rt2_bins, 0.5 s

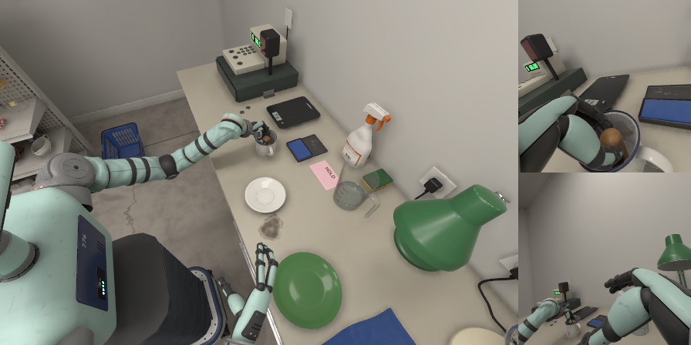R 400 -159 310, 3 93 -38, 89 14 43, 81, tips 13 -10 103, 18 89 104, 3 90 105. L 667 322 73, 39 -22 -89, -66 -75 -10, 26, tips 12 -18 104, 18 -57 106, 3 -57 105. Camera 395 -272 757, 21 54 -82, 92 -39 -2

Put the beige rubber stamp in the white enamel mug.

0 128 128 128 128 128 128 0 128 128 128 128 128 128 128 128 128 128 128 128 128 128 128 154 128 129 128 128 128 128 128 126 128
